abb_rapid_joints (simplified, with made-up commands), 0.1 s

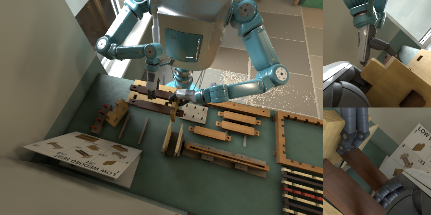R joints 68 28 -74 128 35 -102 84, 415 -59 160, -5 4 -100, 100 3 -4, 37, tips 15 20 124, 21 72 126, 4 72 125. L joints 59 46 -58 109 97 -51 -44, 451 69 186, 14 -33 -93, -3 94 -34, 18, tips 16 -29 125, 22 -62 125, 4 -63 125. Torso joints 320. Base. Camera 798 152 860, -40 -19 -90, -34 94 -5
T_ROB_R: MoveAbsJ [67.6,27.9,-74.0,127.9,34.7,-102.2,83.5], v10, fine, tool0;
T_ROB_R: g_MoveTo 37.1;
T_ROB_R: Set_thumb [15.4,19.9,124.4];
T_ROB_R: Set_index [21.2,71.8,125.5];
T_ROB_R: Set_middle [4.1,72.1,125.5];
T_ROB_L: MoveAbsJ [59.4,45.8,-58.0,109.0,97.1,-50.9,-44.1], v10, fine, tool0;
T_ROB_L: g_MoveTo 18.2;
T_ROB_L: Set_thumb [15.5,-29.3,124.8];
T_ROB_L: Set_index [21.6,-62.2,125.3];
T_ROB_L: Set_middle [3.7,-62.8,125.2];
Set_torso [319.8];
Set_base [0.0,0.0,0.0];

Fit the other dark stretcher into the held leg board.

T_ROB_R: MoveAbsJ [68.0,24.1,-74.4,125.9,34.1,-103.8,84.4], v200, fine, tool0;
T_ROB_R: g_MoveTo 22.1;
T_ROB_R: Set_thumb [16.7,36.4,121.3];
T_ROB_R: Set_index [21.2,60.8,123.5];
T_ROB_R: Set_middle [4.2,65.2,123.5];
T_ROB_L: MoveAbsJ [59.3,45.9,-57.9,109.1,97.3,-50.7,-44.2], v20, fine, tool0;
T_ROB_L: g_MoveTo 3.2;
T_ROB_L: Set_thumb [16.8,-40.2,121.9];
T_ROB_L: Set_index [21.3,-57.9,124.0];
T_ROB_L: Set_middle [4.1,-56.7,123.4];
